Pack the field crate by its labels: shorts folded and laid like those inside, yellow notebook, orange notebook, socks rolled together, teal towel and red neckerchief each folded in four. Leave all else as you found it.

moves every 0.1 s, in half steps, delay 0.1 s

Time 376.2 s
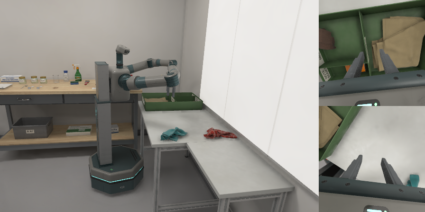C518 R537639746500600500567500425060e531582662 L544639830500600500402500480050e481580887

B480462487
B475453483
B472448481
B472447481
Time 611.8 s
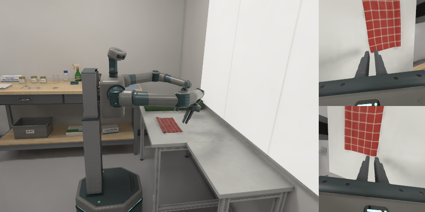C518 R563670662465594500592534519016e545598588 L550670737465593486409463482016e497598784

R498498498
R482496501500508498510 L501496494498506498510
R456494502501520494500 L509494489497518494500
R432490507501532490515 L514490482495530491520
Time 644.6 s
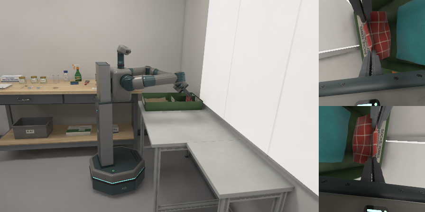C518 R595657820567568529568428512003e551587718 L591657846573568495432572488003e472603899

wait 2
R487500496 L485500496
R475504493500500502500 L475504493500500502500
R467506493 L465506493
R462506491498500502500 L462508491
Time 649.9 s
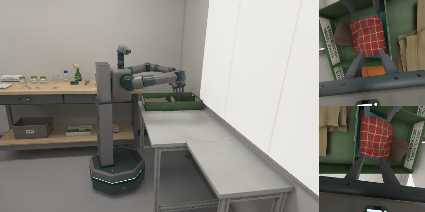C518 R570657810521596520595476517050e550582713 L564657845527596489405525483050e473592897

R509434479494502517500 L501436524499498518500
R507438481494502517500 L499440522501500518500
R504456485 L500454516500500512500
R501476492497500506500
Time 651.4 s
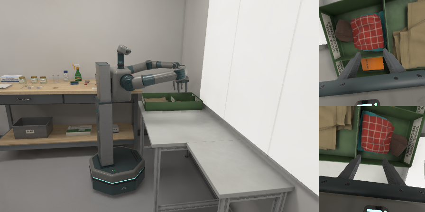C518 R571647807511598516598486517069e549578712 L564647849516598489403514483070e476586893

R459444480498500498540 L449444509502498500540
R442422474498498498540e487452478 L429420514502498500540
R435414471498498500518e485448478 L423414515502498502519
R435416471e483448480 L423416515
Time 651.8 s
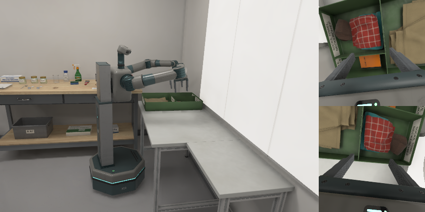C518 R567640805512598516597486518125e548574709 L558640850517598490403515482119e471582897

R437418470498498500500 L425418515
R437418470 L425418515502498502500e449454525
R435416471496498501500 L425416515e447454524
R435416471 L423414515e450454519
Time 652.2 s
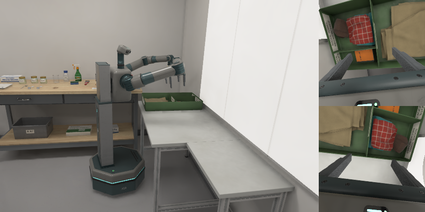C518 R556626800512598515597485519128e545565705 L546626853516598491403514481128e463575902

R435416471 L423416515
R435416471 L425416515502498502500
R440422472498498500500 L429422512
R457444480 L447444508
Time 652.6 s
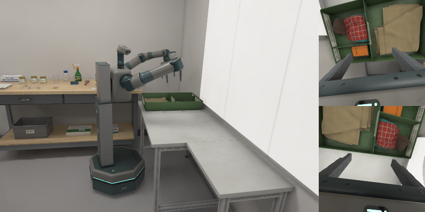C518 R546612796512598514597486519128e541557702 L534612856516598492403515481128e453567906

R476470487 L470468504
hold
hold
R500498500
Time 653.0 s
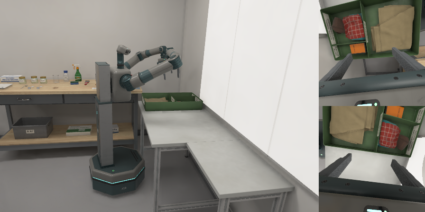C518 R540605793512598514597486520128e539553701 L527605857516598493403514480128e449564907

hold
hold
hold
hold
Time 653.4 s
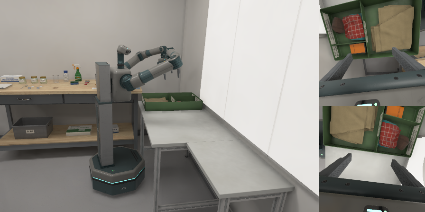C518 R540605793511598513597486520128e539553701 L527605857516598493403514480128e449564907

hold
hold
hold
hold
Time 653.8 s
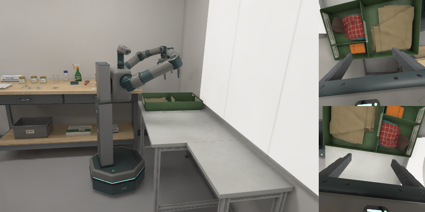C518 R541605793511598513597486520128e539553701 L527605857516598493403514480128e449564907

hold
hold
hold
hold
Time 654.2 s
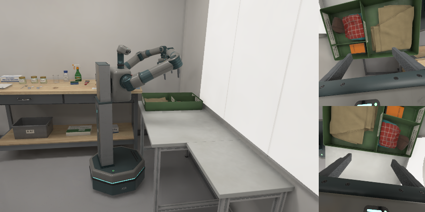C518 R540605793511598513597486520128e539553701 L527605857516598493403514480128e449564907

done
